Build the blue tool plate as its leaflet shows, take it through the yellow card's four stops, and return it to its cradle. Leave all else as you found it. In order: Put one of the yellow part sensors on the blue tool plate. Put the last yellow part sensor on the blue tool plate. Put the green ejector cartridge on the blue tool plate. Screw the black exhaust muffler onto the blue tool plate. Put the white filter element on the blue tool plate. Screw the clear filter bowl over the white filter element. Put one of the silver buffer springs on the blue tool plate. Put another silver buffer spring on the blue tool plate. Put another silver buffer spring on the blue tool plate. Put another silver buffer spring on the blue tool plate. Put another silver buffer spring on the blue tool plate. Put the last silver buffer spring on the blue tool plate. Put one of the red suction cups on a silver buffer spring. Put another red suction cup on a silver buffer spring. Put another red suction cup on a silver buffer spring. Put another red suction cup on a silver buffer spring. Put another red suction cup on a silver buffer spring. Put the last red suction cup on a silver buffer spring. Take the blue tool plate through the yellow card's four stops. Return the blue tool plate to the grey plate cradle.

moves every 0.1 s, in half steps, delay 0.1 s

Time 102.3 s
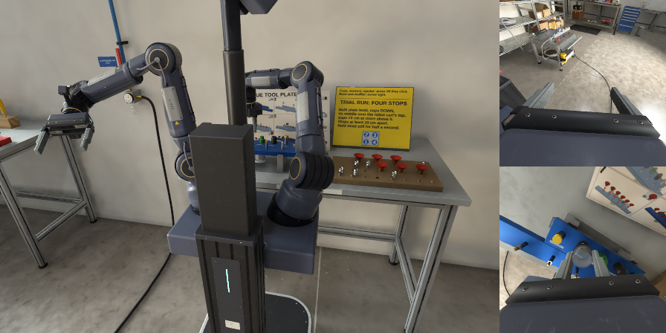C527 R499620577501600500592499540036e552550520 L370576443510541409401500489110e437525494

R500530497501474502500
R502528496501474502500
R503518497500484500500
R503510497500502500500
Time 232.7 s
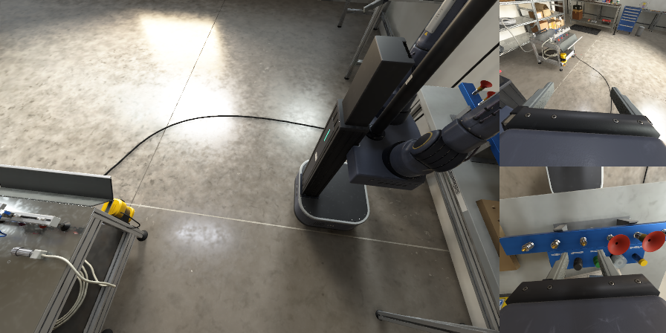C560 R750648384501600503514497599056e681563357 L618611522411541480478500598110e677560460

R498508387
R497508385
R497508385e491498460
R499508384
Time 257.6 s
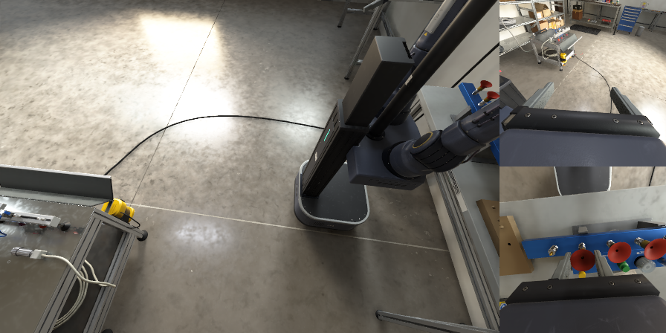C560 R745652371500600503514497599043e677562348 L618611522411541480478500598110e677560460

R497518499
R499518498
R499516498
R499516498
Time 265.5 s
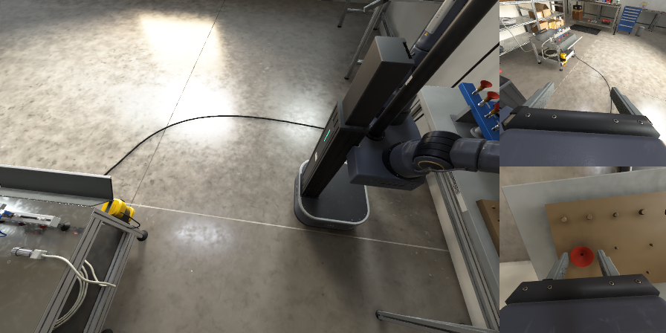C560 R728679233500600500514500599056e698589299 L619610521411541480478500598110e677560460

R498508501
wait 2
R498498501500500500460
R498498501500500500460
R498500501500500500460
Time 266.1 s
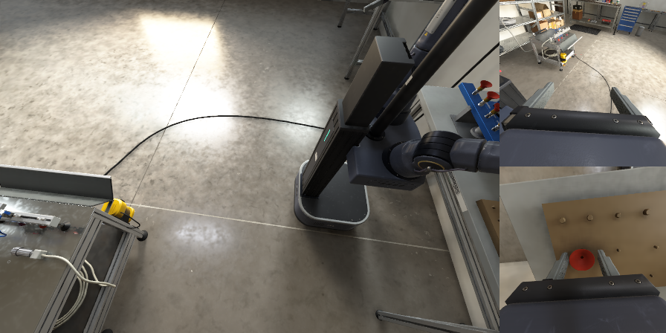C560 R728680233500600500514500599056e699590298 L618610522411541480478500598110e677560460

hold
R498498501500500500460
R498498501500500500490
R498500501500500500490
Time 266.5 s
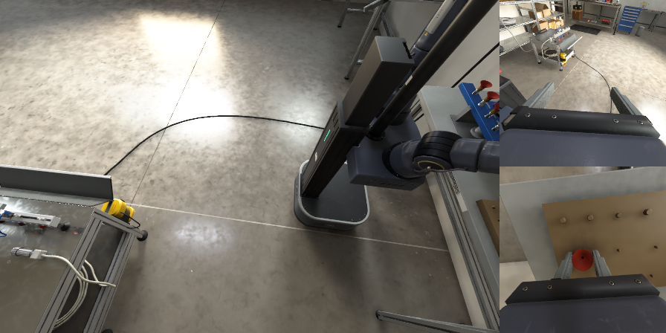C560 R728680233500600500514500599034e699590298 L618610522411541480478500598110e677560460

R498500501500500500490
R498500501500500500490
R498500501500500500490
R498500501500500500490
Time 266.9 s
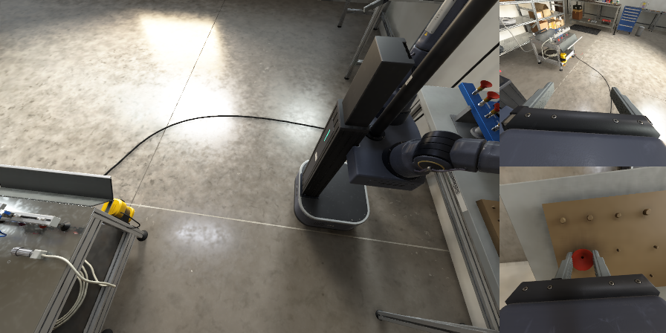C560 R728680233500600500514500599036e699590298 L618610522411541480478500598110e677560460

R498500501500500500490
R498500501500500500490
R498500501500500500490
R498500501500500500490
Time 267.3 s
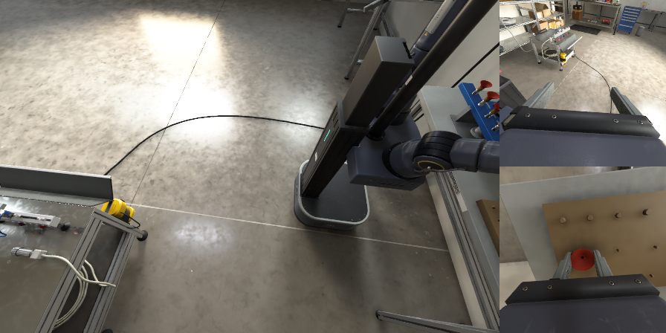C560 R728680233500600500514500599041e699590298 L618610522411541480478500598110e677560460

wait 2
R498492501
R498478501
R500458500
R500442500
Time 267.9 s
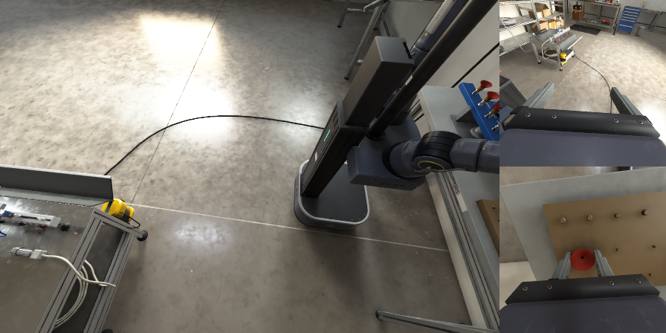C560 R728679233500600500514500599043e698589298 L619610521411541480478500598110e677560460

R499440517
R502448544
R508458576
R510470601
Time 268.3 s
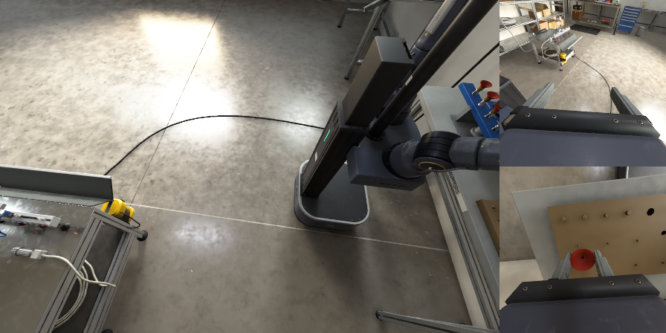C560 R729668237500600500514500599043e695583303 L618610521411541480478500598110e677560460

R510478612
R512478614e461450561
R513476616e458456556
R510478612e454464546
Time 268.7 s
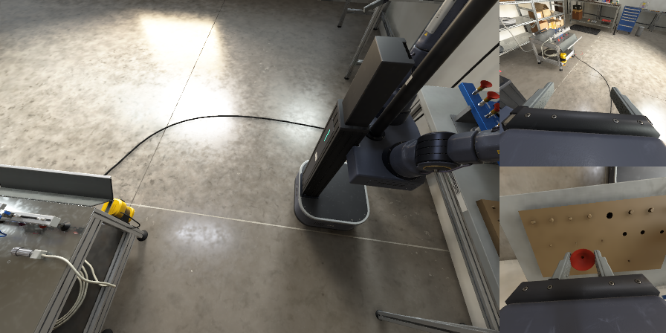C560 R731662259500600500514500599043e687572315 L618610522411541480478500598110e677560460

R511478617
R512478614
R513478613
R513478616
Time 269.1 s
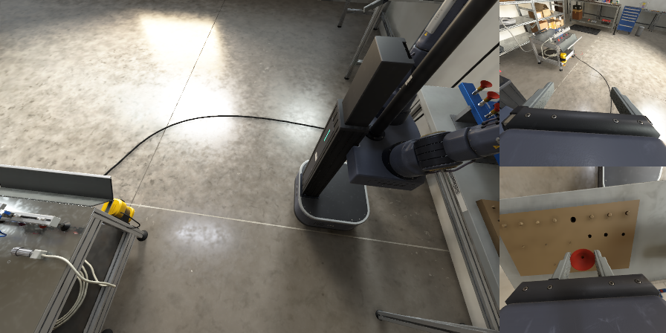C560 R734658282500600500514500599043e677565324 L618610522411541480478500598110e677560460

R510478615
R510478615
R513478616
R513480613
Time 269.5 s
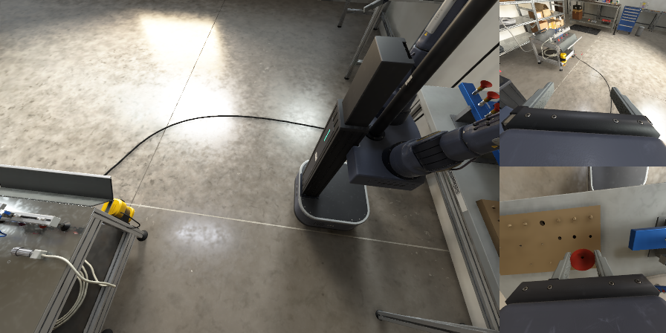C560 R737654307500600500514500599043e669562327 L618610522411541480478500598110e677560460

R513478613
R510478612e502494529
R512480614
R512480611
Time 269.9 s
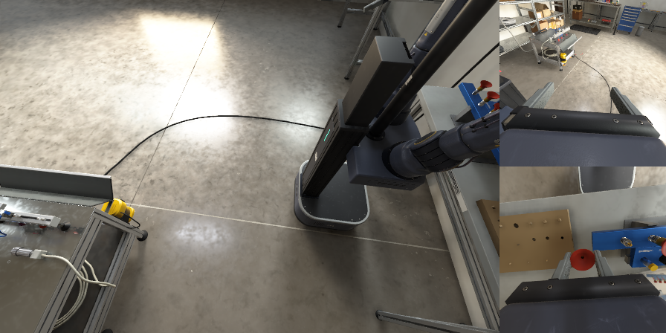C560 R740649330500600500514500599043e667561331 L618610522411541480478500598110e677560460

R509486599
R508496578
R505508549
R502516518
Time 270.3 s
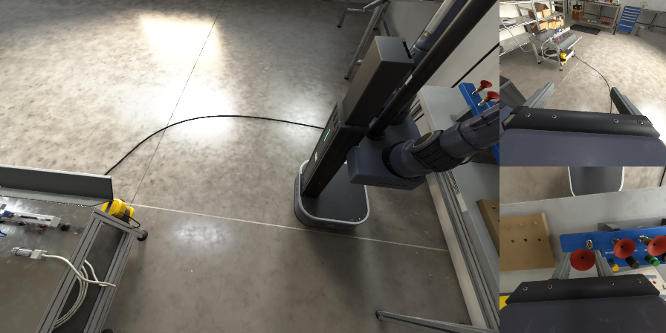C560 R742647351500600500514500599043e670561338 L618611522411541480478500598110e677560460

R499518503
R497512499
hold
R499500498
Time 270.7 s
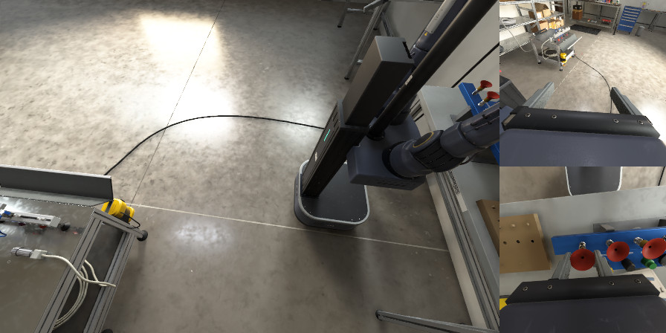C560 R742650354500600500514500599043e672561340 L618610522411541480478500598110e677560460

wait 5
R498500497
hold
hold
hold
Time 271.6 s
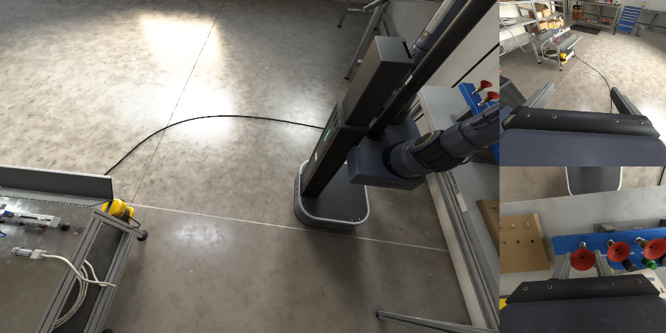C560 R742650353500600500514500599043e672561340 L618611522411541480478500598110e677560460

R500502500504500500500
R500504500511500498500
R500506500
R497508499
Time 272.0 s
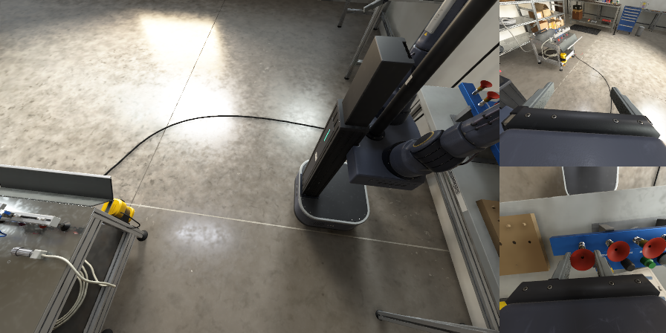C560 R743651353501600504514496599043e672561339 L618611522411541480478500598110e677560460

R497514499
R499516498
R499518498
R499518498
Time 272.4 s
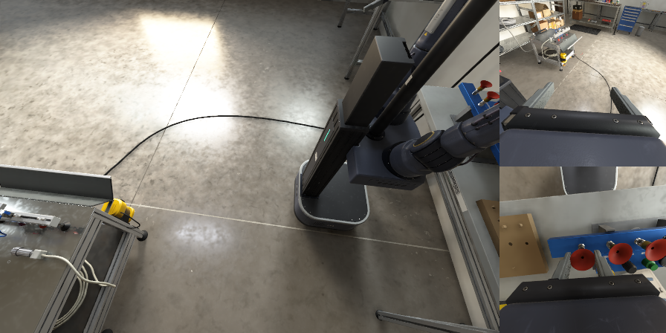C560 R743654354501600505514495599043e673561339 L618611522411541480478500598110e677560460

R499516498
R499516498
R499520498
R499520498
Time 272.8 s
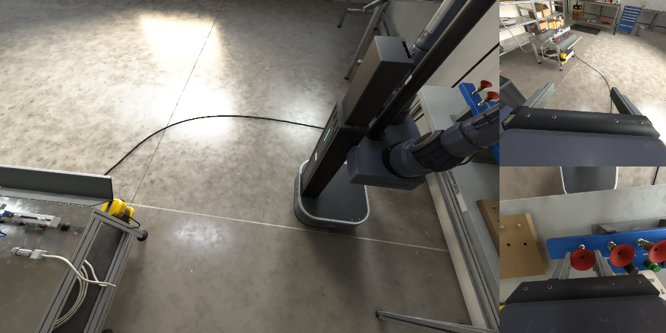C560 R743655354501600505514495599043e674561339 L618611522411541480478500598110e677560460

R498520497
hold
R498514497
R498508497
R498502497
R498498497
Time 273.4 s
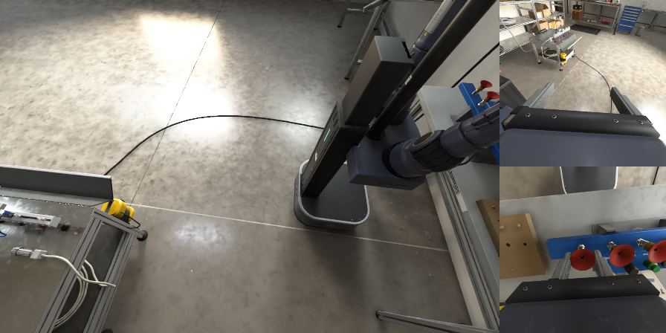C560 R743655354501600505514495599043e674561339 L618611522411541480478500598110e677560460

R498496497
hold
hold
R499498498500500500500
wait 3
R499500498500500500510 L521508491503500486462
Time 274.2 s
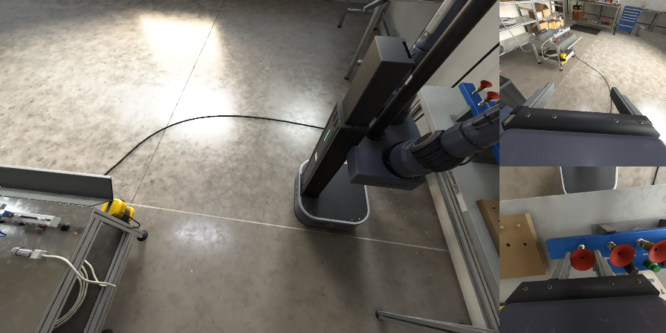C560 R743655354501600505514495599043e673561339 L618610522411541480478500598110e677560460

R499498498500500500509 L547518484507498474500e493496471
R498490497 L574526474510498467500
R498482497 L593534466509498466500
R497474499 L600534464506496465500
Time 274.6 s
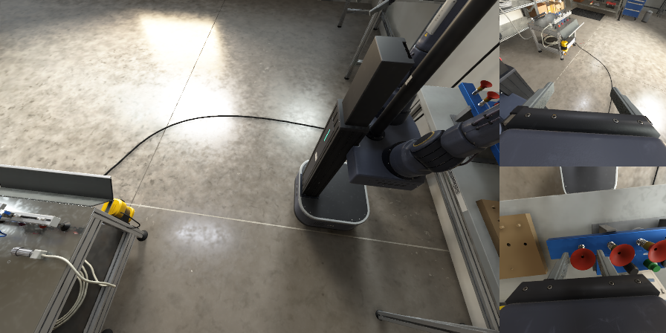C560 R743655354501600505514495599053e673561339 L628614519418554482478499597107e676560455

R497470499500502500520 L606536465508496464500
R497478492502504503500 L606536465508496464500
R496490483506510506500 L606534465509496466500e494500466
R493494474512518511500 L606532465509496466500e495500470
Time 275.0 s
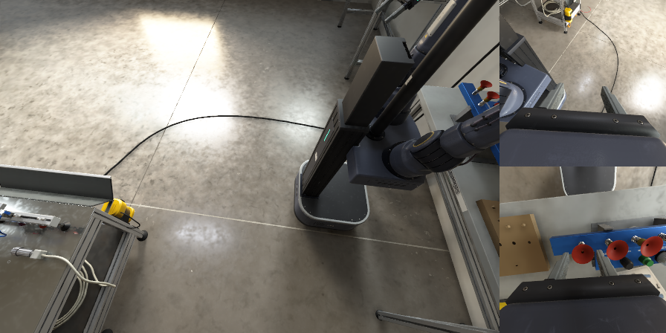C560 R743649353500600505515495599052e671561337 L649621512434573484476499597072e674559447

R491492468518526512500 L604532466507496467500e492500477
R489494464520530516500 L603532464500488478500e495500503
R489496464520532516500 L602532466496478493500e501500538
R490498466520530516500 L600530467491472504500e503500567
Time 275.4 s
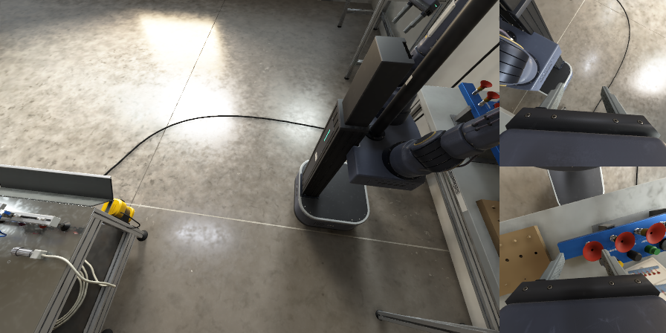C560 R741648347493598517533486593072e672562335 L671628504451586485471500596072e672559443

R490498466520530516500 L599530465488470508500e501504587
R492502465520530516500 L600530467487468509500e499512605
R492504465520530516500 L600530467487468509500
R492506465521532518500 L601530468488468510500
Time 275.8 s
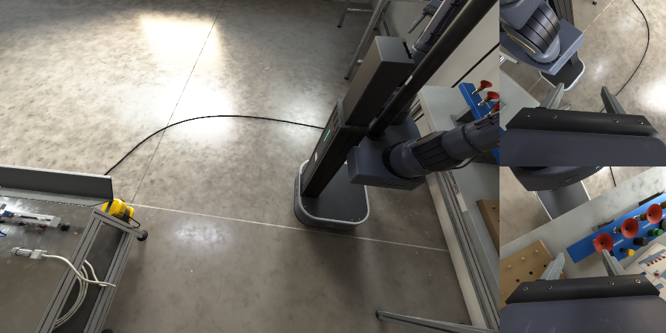C560 R739648340488594533554478581072e676563332 L692634497451582469453505588072e673560459

R492508465521532518500 L604530469488468510500
R491512468518530517500 L603530472488468510500
R492516469520530516500 L605532471487466509500
R493518471520530516500 L603532472488466508500
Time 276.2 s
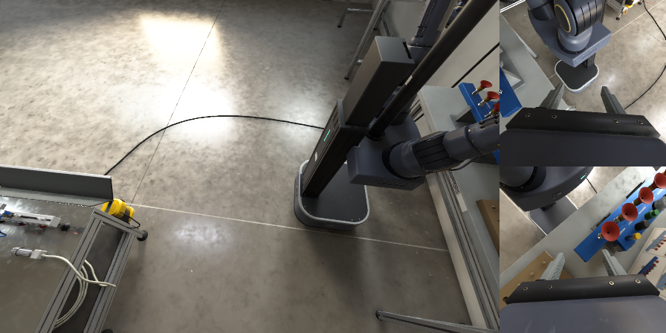C560 R738650333486586549574476563072e681565330 L714640491454575452434507575072e674570488

R495520470520532516500 L605534471488466510500
R495522474520532516500 L603536467488468510500e559572566
R495526482520530516500 L595538463489468509500e557566551
R496532491520532516500 L593542452489468509500
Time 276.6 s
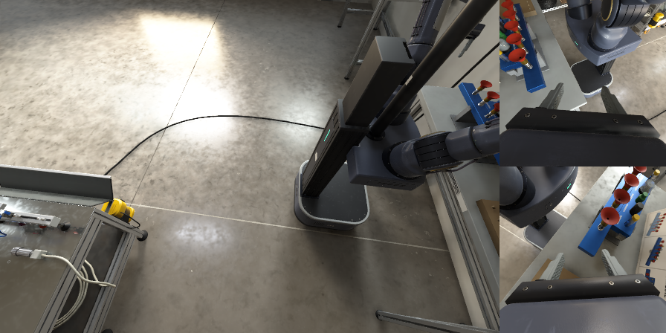C560 R738654327489576564588478542072e688568326 L735647485461567436418507557072e685584504

R501534502520532516500 L586546445488468510500
R503532515520530516500 L571552433487468509500
R505526526520530516500 L557552425488466508500
R503518527520532516500 L533546429489466509500
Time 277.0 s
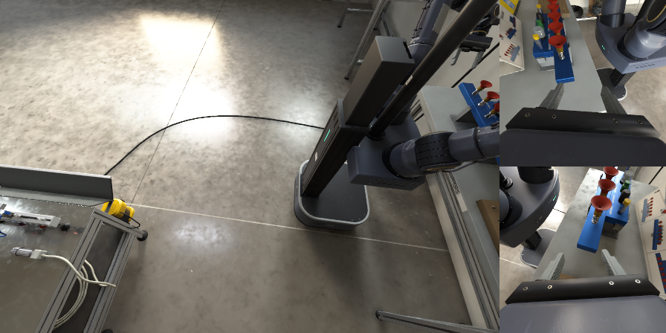C560 R738661327497565576597484518072e695573323 L753656474472558424408505538072e696595510

R504510521520530516500 L515532443489468509500
R504504514520532516500 L504520462491476508500
R504500509519530514500e511508495 L500510481495484503500e491506508
R499498503511518510500 L498504494498492501500
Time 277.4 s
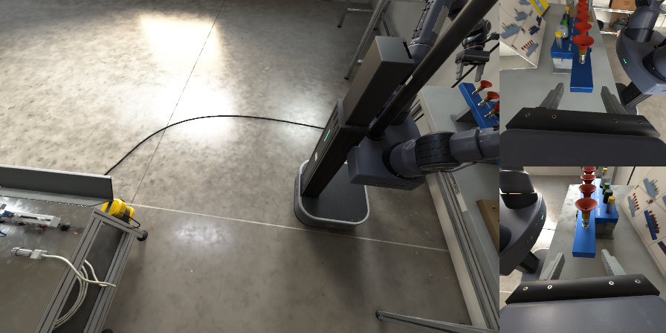C560 R739664332508554584600495494072e697575321 L758664461485550415402500518072e698597511

R498498501505506504500
hold
hold
hold
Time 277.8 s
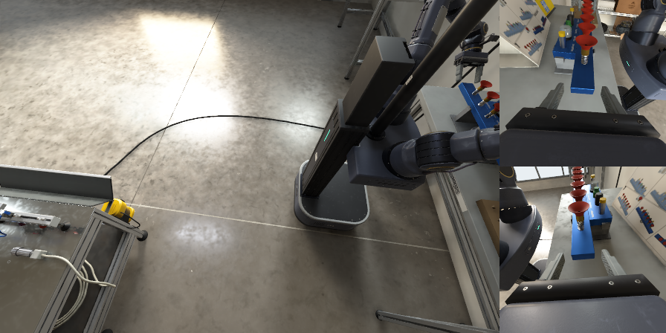C560 R740664332513550586599500485072e698576321 L758664461487550414401500514072e696598512

hold
hold
L499496498
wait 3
R501508516 L493508485
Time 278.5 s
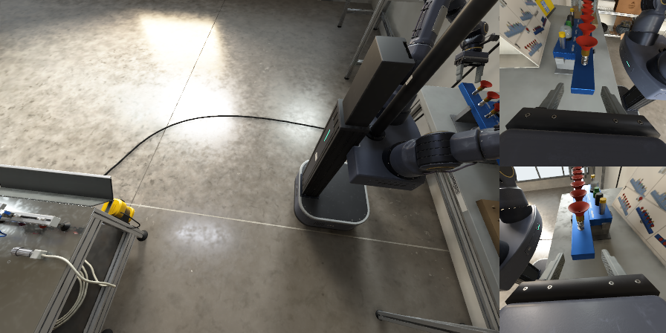C560 R740664332512550586599500485072e698576321 L758664461487550414401500514072e696597512

R503520534 L490518470
R505528549 L489524457
R505530552 L491526449
R505526544 L491524453
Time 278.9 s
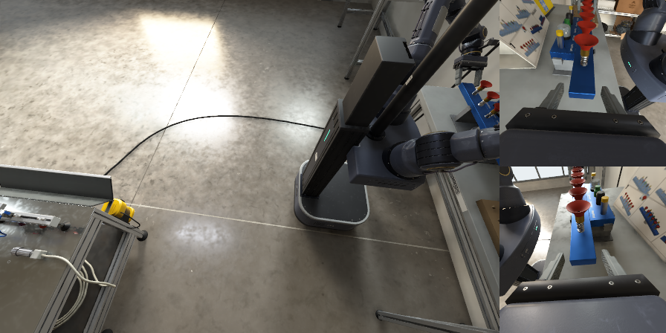C560 R741668338512550586599500486072e700576322 L757667455487550414401500514072e697598512

R503518531 L493518467
R501508516 L495510482
R499502506
hold
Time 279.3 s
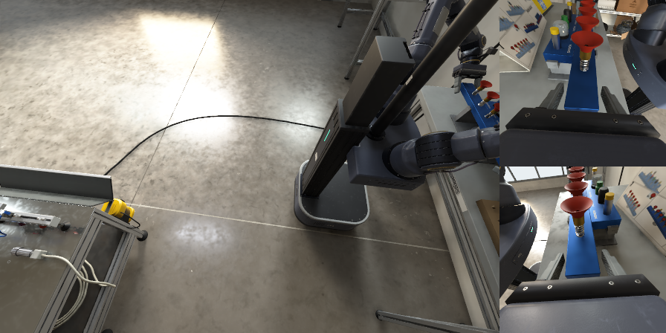C560 R742672346512550586599501486072e702577324 L756671448487550414401500515072e699599512

R497498499500500500460 L497498499500500500460
R497498499500500500460 L497498499500500500460
R497498499500500500460 L497498499500500500460
hold
R499500498500500500460
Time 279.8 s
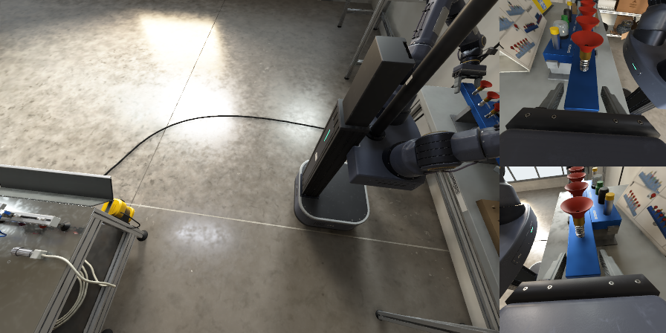C560 R742672346512550586599501485056e702577324 L756671448487550414401500514072e699599512

R499500498500500500490
R499500498500500500490 L497500499500500500460
R497500499499500498490 L497500499500500500490
L497500499500500500490
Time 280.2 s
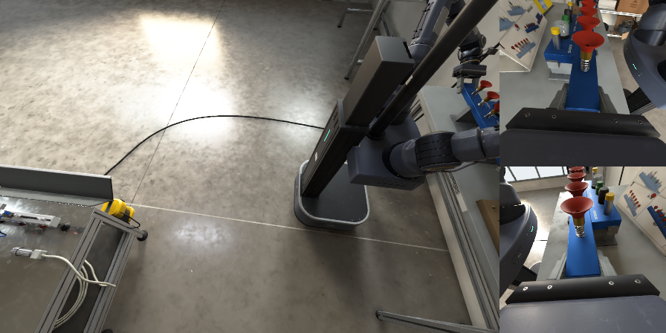C560 R742672346512550586599500486050e702577324 L756671448488550414401500514050e699599512

L497500499500500500490
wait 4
R497494499 L497494499
R497486499 L497486499
R497468499 L497468499
R499450498 L497448499e485476491
R499430498 L497428499e479468485
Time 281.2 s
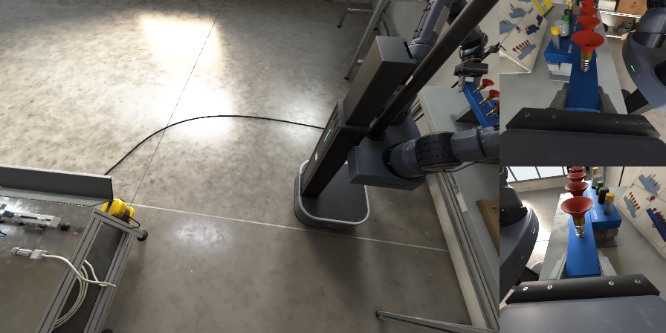C560 R742668346512550586599501486050e700576324 L756668448487549414401499514050e699597511

R498416497 L497416499
R498414497 L497412499
R499422498e449474506 L498420501
R501442497 L500440500
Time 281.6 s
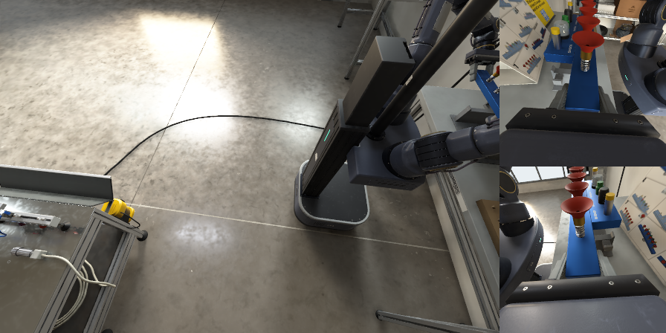C560 R741652346512550586599501486050e688569326 L756652448488550414401500514050e693589507

R501460497 L500458500
R498474497 L498474501
R498484497 L497484499
hold
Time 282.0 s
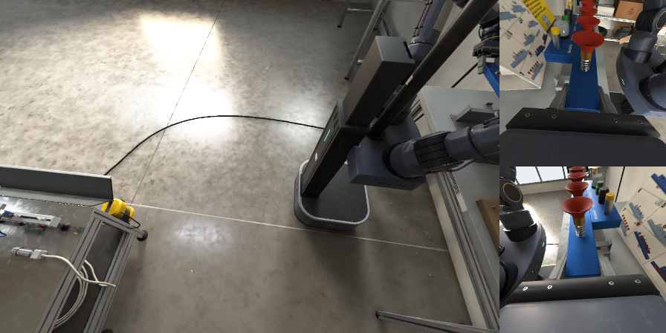C560 R742645346512550586599501486050e683566326 L756645448488550414401499514050e691585504

R499494498 L498494501
hold
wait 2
B499498495
B496494487
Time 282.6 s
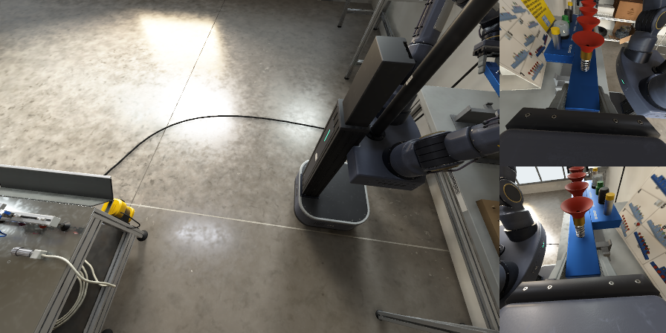C560 R742645346512550586599501486050e682566326 L756645448488549414401499514050e691585503

B493489477
B490484467
B487480458
B484476450
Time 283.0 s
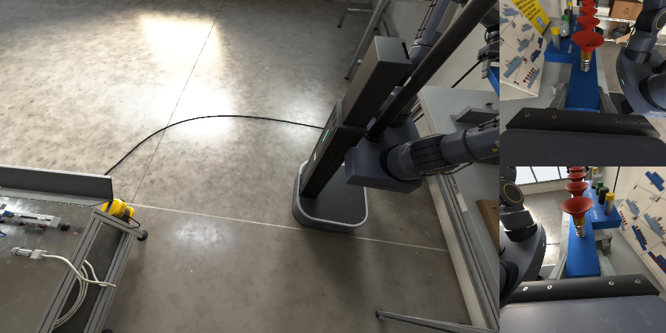C560 R735645337517550585598501480050e674566320 L756645438482549415402499520050e694585497

B481473442
B480470435
B478468429
B475465423
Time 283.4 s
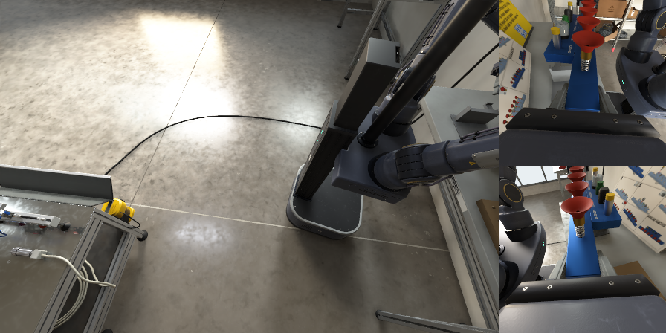C560 R715645314530550581593501464050e652566308 L751645410469549419407499535050e700585478

B474463421
R496496500498502497500 B473461415
B473462416
B472462416
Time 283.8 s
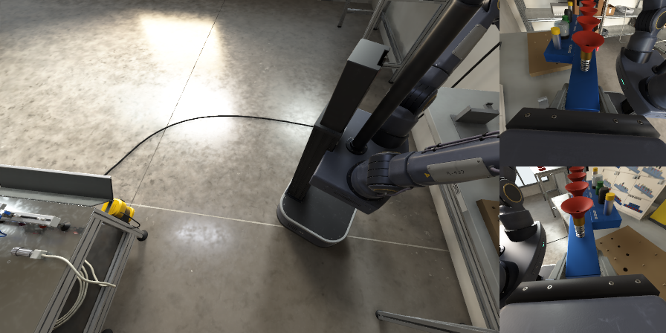C560 R680645287548550572583501444050e618566296 L738645372451550428417500556050e704585451

B473462416
R497494499 B474463417
B475465423
B476466426
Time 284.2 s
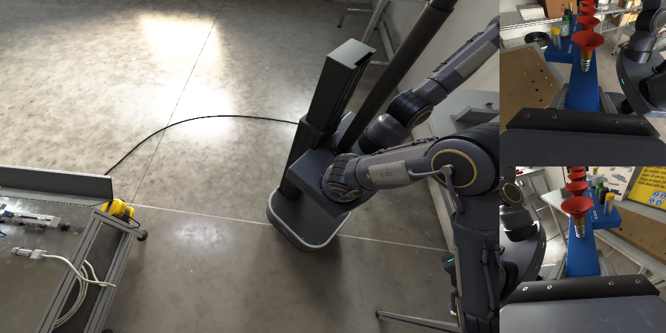C560 R638645269564550558567500425050e580566292 L715644338435550442433500574050e701585422

B478468432
B480470436
B483475446
B485478452
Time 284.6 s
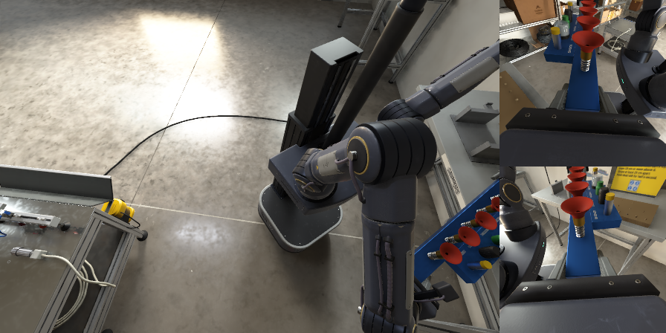C560 R601645262575550544551500414050e548566296 L690644314425550456449500586050e693585400

B488482462
B491486471
B495492482
B498496491
